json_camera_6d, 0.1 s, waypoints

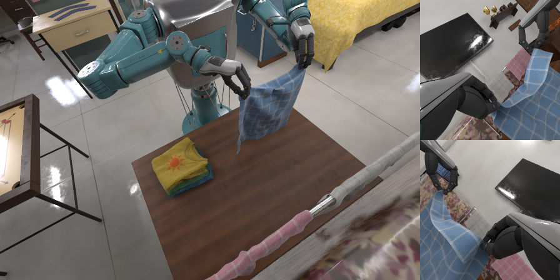R 98 -136 572, 54 69 48, 64 2 -77, 0, tips 16 42 123, 22 55 124, 5 54 124. L 293 -243 626, 14 92 38, 1 -38 92, 0, tips 16 -43 122, 22 -56 125, 5 -55 124. Base. Camera 1430, -12 -58 -81
{"right": {"position": [0.098, -0.136, 0.572], "rotation": [0.539, -0.723, 0.432, 0.644, 0.022, -0.765], "gripper": 0.000, "thumb": [0.016, 0.042, 0.123], "index": [0.022, 0.055, 0.124], "middle": [0.005, 0.054, 0.124]}, "left": {"position": [0.293, -0.243, 0.626], "rotation": [-0.990, 0.126, 0.065, 0.012, -0.381, 0.924], "gripper": 0.000, "thumb": [0.016, -0.043, 0.122], "index": [0.022, -0.056, 0.125], "middle": [0.005, -0.055, 0.124]}, "base": [0.000, 0.000, 0.000]}

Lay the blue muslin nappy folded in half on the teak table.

{"right": {"position": [0.072, -0.153, 0.585], "rotation": [0.547, -0.716, 0.434, 0.658, 0.047, -0.752], "gripper": 0.000, "thumb": [0.016, 0.053, 0.119], "index": [0.021, 0.047, 0.121], "middle": [0.005, 0.051, 0.123]}, "left": {"position": [0.280, -0.269, 0.638], "rotation": [-0.990, 0.136, 0.048, -0.015, -0.423, 0.906], "gripper": 0.000, "thumb": [0.017, -0.055, 0.117], "index": [0.021, -0.047, 0.121], "middle": [0.005, -0.052, 0.123]}, "base": [0.000, 0.000, 0.000]}
